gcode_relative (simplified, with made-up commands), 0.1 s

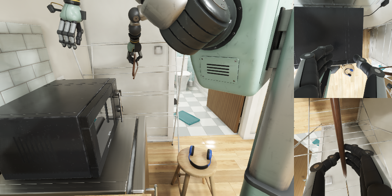R 746 -165 1183, 44 -29 -85, 69 71 12, 8, tips 0 -15 144, 23 10 146, 0 11 147, -23 12 147. L 624 272 1322, 24 7 -97, 61 -79 10, 52, tips 0 36 145, 23 -34 147, 0 -34 147, -23 -34 147. Camera -104 548 1338, 67 -64 -38, -71 -71 -4

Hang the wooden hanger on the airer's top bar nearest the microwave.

T1 G91 G1 X-0.1 Y-0.5 Z-2.2 A0.0 B0.0 C0.0 S0.0
T2 G91 G1 X0.0 Y0.0 Z0.0 A0.0 B0.0 C0.0 S52.6
